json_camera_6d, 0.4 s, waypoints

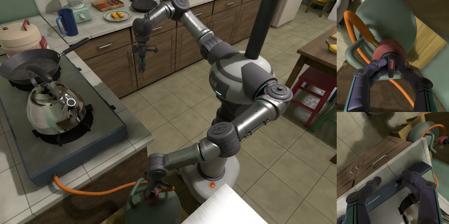R -119 -190 908, -9 88 46, 21 47 -86, 29, tips 0 -23 96, 8 18 97, -8 18 97. L -65 295 771, -17 72 67, -42 56 -71, 15, tips 0 13 96, 8 -13 97, -8 -12 97. Camera 1527, 1 -69 -73
{"right": {"position": [-0.119, -0.190, 0.908], "rotation": [0.973, -0.019, 0.229, 0.211, 0.470, -0.857], "gripper": 0.029, "thumb": [0.000, -0.023, 0.096], "index": [0.008, 0.018, 0.097], "middle": [-0.008, 0.018, 0.097]}, "left": {"position": [-0.065, 0.295, 0.771], "rotation": [0.889, 0.406, -0.212, -0.425, 0.557, -0.714], "gripper": 0.015, "thumb": [0.000, 0.013, 0.096], "index": [0.008, -0.013, 0.097], "middle": [-0.008, -0.012, 0.097]}}

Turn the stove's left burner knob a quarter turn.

{"right": {"position": [-0.137, -0.163, 0.920], "rotation": [0.979, 0.175, 0.107, 0.055, 0.278, -0.959], "gripper": 0.010, "thumb": [0.000, -0.013, 0.094], "index": [0.008, 0.012, 0.095], "middle": [-0.008, 0.012, 0.095]}, "left": {"position": [-0.065, 0.295, 0.771], "rotation": [0.897, 0.394, -0.201, -0.408, 0.561, -0.721], "gripper": 0.000, "thumb": [0.000, 0.005, 0.096], "index": [0.008, -0.010, 0.097], "middle": [-0.008, -0.010, 0.097]}}
